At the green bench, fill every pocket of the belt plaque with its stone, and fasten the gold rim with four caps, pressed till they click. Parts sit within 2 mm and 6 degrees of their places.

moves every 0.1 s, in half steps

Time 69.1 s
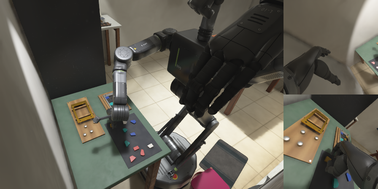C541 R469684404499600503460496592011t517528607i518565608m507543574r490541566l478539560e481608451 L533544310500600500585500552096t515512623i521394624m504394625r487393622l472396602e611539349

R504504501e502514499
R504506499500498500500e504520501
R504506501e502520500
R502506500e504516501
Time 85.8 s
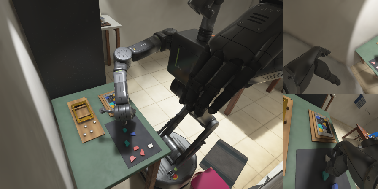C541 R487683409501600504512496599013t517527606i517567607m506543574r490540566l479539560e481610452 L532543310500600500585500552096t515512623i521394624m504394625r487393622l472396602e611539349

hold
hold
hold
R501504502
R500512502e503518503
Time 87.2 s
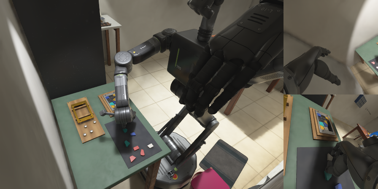C541 R487687409500600504512496599011t517528606i517565608m506543574r490540566l479539560e482616453 L532543310500600500585500552096t515512623i521394624m504394625r487393622l472396602e611539350

Ri501495500
Ri501495500
Rt500499500i500499500
Ri500498499m500500499r500500499l500500499
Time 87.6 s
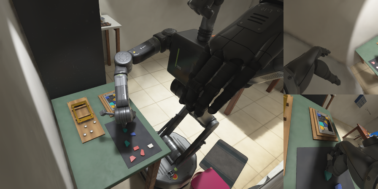C541 R487687409500600504512496599007t517530606i518562608m506543574r490540566l479539560e482616453 L532543310500600500585500552096t515512623i521394624m504394625r487393622l472396602e611539350

Rt500502499i500497498m500500497r500500497l500500497
Rt501502499l501500497
Rt501504499i501496499m500500497r500500497
Ri501495498m500500497r500500497l501501497
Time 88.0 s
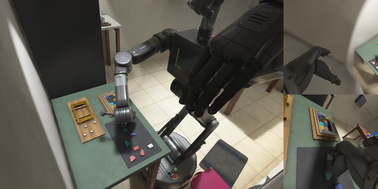C541 R487687408500600504512496599006t517531606i518562608m506543571r490540563l479539557e482616453 L532544310500600500585500552096t515512623i521394624m504394625r487393622l472396602e611539350

Rm500500497r500500497
Rt500503498m500500497r500500497
Rm500500497r500500497l500500498
hold
Rm500501498r500501498l500501498
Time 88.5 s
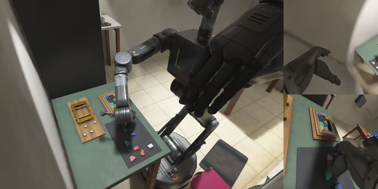C541 R487687409500600504512496599006t518531607i518562608m506544566r490540559l479540553e482616453 L532544310500600500585500552096t515512623i521394624m504394625r487393622l472396602e611539350

R501500504
hold
Rm500500499r499501499
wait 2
R501488504
R501476506500498500500
R496462507498492500500e489462504
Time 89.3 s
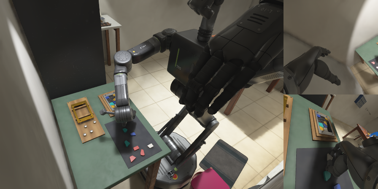C541 R487685409500600504511496599007t518531607i518562608m506544565r490542558l479541552e481615453 L532544310500600500585500552096t515512623i521394624m504394625r487393622l472396602e611539350

R493456513498482500500e487444503
R484460525500464500500e486426507
R477468538500444500500e481424518
R471482546500432498500e479438530
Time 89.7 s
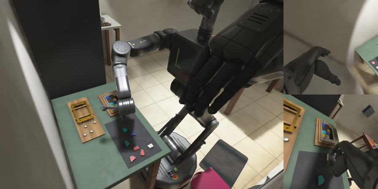C541 R484678413499600503487497599007t518531607i518562608m506544565r490542558l479541552e477601456 L533543310500600500585500552096t515512623i521394624m504394625r487393622l472396602e611539350

R469492552500426498500
R467496552500424500500
R467500552500424500500e472474559
R468498550500424500500e472476565
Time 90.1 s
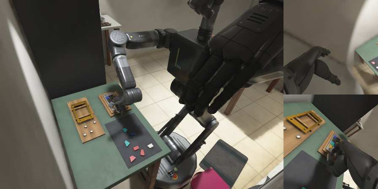C541 R477677423499600503438497578007t518531607i518562608m506544565r490542558l479541552e472593466 L532543310500600500585500552096t515512623i521394624m504394625r487393622l472396602e611539349

R467498552500422500500
R467498552500422502500
R467498552500422502500
R468498550500424500500e480494610
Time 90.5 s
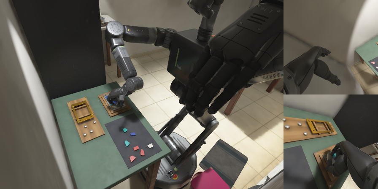C541 R470677434497600501406497533007t518531607i518562608m506544565r490542558l479541552e467586483 L532543310500600500585500552096t515512623i521394624m504394625r487393622l472396602e611539349

R467498552500424500500e482514639 Le498502500
R467498552500424500500e492526654
R467496552498422500500e510526667
R469506552498424500500e528538669
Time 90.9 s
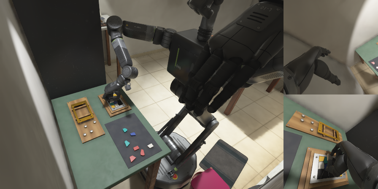C541 R463677444498600500402498479007t518531607i518562608m506544565r490542558l479541552e465590514 L532543310500600500585500552096t515512623i521394624m504394625r487393622l472396602e611539349

R470508548498428501500e543540658
R474514539500440502500e542536619
R477514529500454502500e535526578
R486518517500474500500e521520544
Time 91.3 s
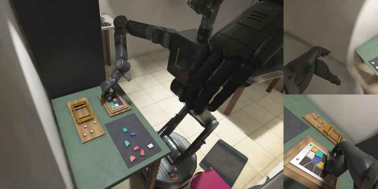C541 R458680452497600498421497439007t518531607i518562608m506544565r490542558l479541552e473597539 L533543311500600500585500552096t515512623i521394624m504394625r487393622l472396602e611539349

R494512507500490500500e510518519
Re503508507
R500502500
hold
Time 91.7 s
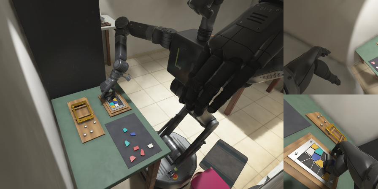C541 R457682453498600498423497436007t518531607i518562608m506544565r490542558l479541552e474599541 L532543311500600500585500552096t515512623i521394624m504394625r487393622l472396602e611539349

hold
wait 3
R500498498
hold
R500498498
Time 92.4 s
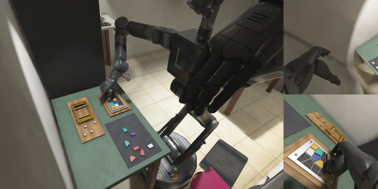C541 R457682452498600498423497436007t518531607i518562608m506544565r490542558l479541552e474599541 L532543311500600500585500552096t515512623i521394624m504394625r487393622l472396602e611539349

hold
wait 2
R500500500500496500500
R500502500500494500500e504508509
R500504502e504512507
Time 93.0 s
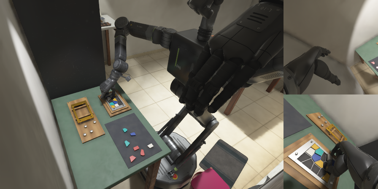C541 R457682452498600498425497434007t518531607i518562608m506544565r490542558l479541552e474600541 L532543311500600500585500552096t515512623i521394624m504394625r487393622l472396602e611539349

R501506502e503516503
R500508502e501508504
R500508502t499503498r500501499
R500506500
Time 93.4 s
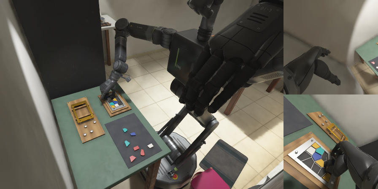C541 R457684452498600498425497434007t517531607i518562608m506544565r490542558l479541552e475602541 L533543311500600500585500552096t515512623i521394624m504394625r487393622l472396602e611539349

R502504500
hold
hold
hold
Rt500501499i501497499
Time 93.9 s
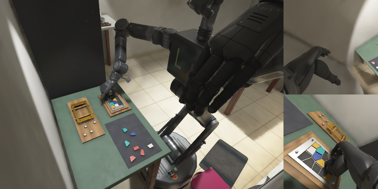C541 R457684452498600498425497434007t517531607i518562608m506544565r490542557l479541552e475602541 L532543311500600500585500552096t515512623i521394624m504394625r487393622l472396602e611539349

Rt500499500i500499500
Ri500501500
Rt500498500i500502500
Ri500503500
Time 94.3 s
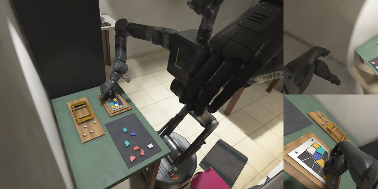C541 R457684452498600498425497434008t517530607i518562608m506544565r490542557l479541552e475602541 L532543311500600500585500552096t515512623i521394624m504394625r487393622l472396602e611539349

hold
R500496500
R500490500i499501500
R504480493500504500500m500500502r500499502l500499501
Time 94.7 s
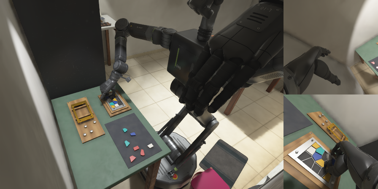C541 R457683452498600498425497434010t517529607i518565608m506544565r490542557l479541552e475602541 L532543311500600500585500552096t515512623i521394624m504394625r487393622l472396602e611539349

R508472483500508500500m500499505r500499504l500499504
R518472459500520500500t500495500i500505499m500499507l500499503
R533478432500534500500m500500506
R544486408500544500500m500500505r500500502l500500502
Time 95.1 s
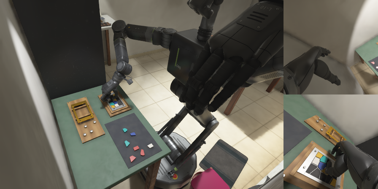C541 R462678442498600498414497448016t517525607i517569607m506543572r490541561l478540555e470602532 L533543311500600500585500552096t515512623i521394624m504394625r487393622l472396602e611539349

R548492394500552500500r500500502
R551496389500556500500e473526317
R553498389502556500500r500500502l500500502
R552498391501556502500r500500502
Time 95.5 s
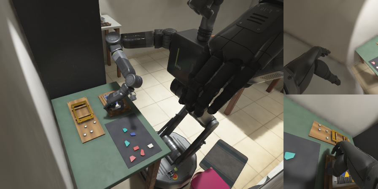C541 R472678419497600500401497485017t517524607i517570607m506543574r490541563l478540558e465608497 L532544310500600500585500552096t515512623i521394624m504394625r487393622l472396602e611539349

R552500391500556502500r500500502e536528328
R552498391500554500500l501500501e553514336
R552498391500554500500r500499501e569518348
R552500391500554502500r500499501e583534365
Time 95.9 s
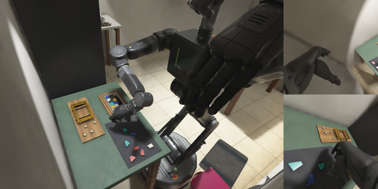C541 R483678396497600501403497525017t517524607i517570607m506543574r490541565l479540559e475612463 L533544310500600500585500552096t515512623i521394624m504394625r487393622l472396602e611539349

R549508395500554502500l500499501e600540373
R545514406500548500500
R536520426498538500500
R523520454498526501500
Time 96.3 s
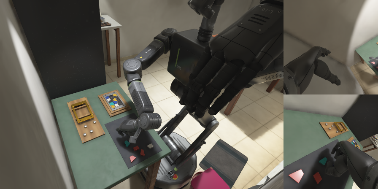C541 R492682378498600503416497554017t517524607i517570607m506543574r490540566l478539560e495619440 L533544310500600500585500552096t515512623i521394624m504394625r487393622l472396602e611539349

R509518480
R501512496
R500504502498500500500
hold
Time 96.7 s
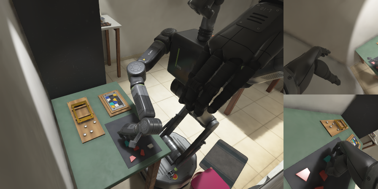C541 R492684377498600502417497556017t517524607i517570607m506543574r490540566l478539560e500620437 L532543310500600500585500552096t515512623i521394624m504394625r487393622l472396602e611539350

hold
hold
hold
hold
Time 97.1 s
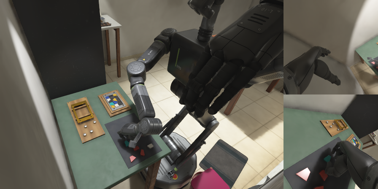C541 R492684376498600502417497556017t517524607i517570607m506543574r490540566l478539560e500620437 L533544310500600500585500552096t515512623i521394624m504394625r487393622l472396602e611539349

R499496506
hold
hold
hold
R501504502
